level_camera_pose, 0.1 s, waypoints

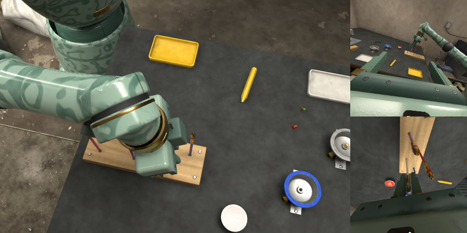R -3 520 158, 28 96 3, -12 0 99, 14. L 151 386 624, -18 10 -98, -98 -6 18, 110. Camera 627, 0 92 40, 100 0 0
R499630289528596503488500599014 L538597406482510402402494518110

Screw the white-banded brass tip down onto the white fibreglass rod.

R499630288526596489539500592012 L538597406481510402402494519110
